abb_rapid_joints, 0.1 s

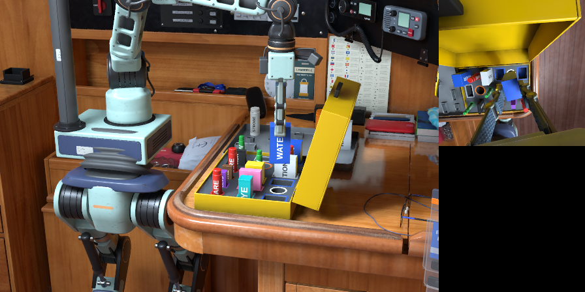R joints -24 -43 -111 86 -40 79 -6, -174 -479 217, 0 0 -100, -98 -20 0, 36. Torso joints 284. Base. Camera -1704 -760 720, 91 26 -34, 27 -96 -1
MoveAbsJ [-23.7,-42.5,-110.5,86.2,-39.9,79.3,-5.9], vmax, fine, tool0;
g_MoveTo 35.6;
Set_torso [284.4];
Set_base [0.0,0.0,0.0];

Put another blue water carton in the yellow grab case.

MoveAbsJ [-23.1,-44.6,-113.8,84.3,-40.9,77.9,-2.3], vmax, fine, tool0;
g_MoveTo 31.4;
